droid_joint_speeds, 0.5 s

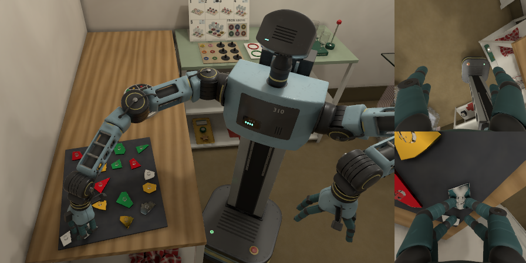R joints 89 45 -115 49 -78 58 112, 620 -448 31, 22 -7 -97, 32 95 0, 13, tips 19 -14 131, 19 15 131, -19 15 130, -19 -14 131. L joints -22 130 37 114 -53 83 -48, 405 246 285, 0 0 -100, 0 -100 0, 112, tips 19 66 131, 19 -66 131, -19 -66 131, -19 66 131. Torso joints 673. Base. Camera 919 79 995, -66 -27 -70, -41 91 4

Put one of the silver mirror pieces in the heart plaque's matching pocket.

[0.01, 0.01, 0.00, 0.01, -0.01, 0.01, 0.01, 1.00, 0.000, 0.007, -0.002, 0.000, -0.010, -0.002, 0.000, -0.009, -0.001, 0.000, 0.010, -0.001, 0.00, 0.00, 0.00, 0.00, 0.00, 0.00, 0.00, 0.00, 0.000, 0.000, 0.000, 0.000, 0.000, 0.000, 0.000, 0.000, 0.000, 0.000, 0.000, 0.000, 0.000, 0.000, 0.000, 0.000]
